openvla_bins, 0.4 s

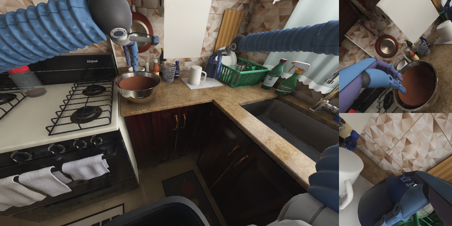R 345 -360 885, -11 58 81, -22 -81 54, 116, tips 14 -23 140, 23 108 142, 6 109 142, -11 105 138. L -150 -202 485, -11 50 86, 14 86 -48, 16, tips 15 -26 144, 23 -57 142, 6 -57 142, -11 -58 138. Camera 1288, 5 -76 -64

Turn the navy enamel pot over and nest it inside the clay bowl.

140 103 72 123 125 134 223 128 128 128 128 128 128 128 128 128 128 128 128 128 128 128 128 128 128 35 128 128 128 128 128 128 128 128 128 128 128 128
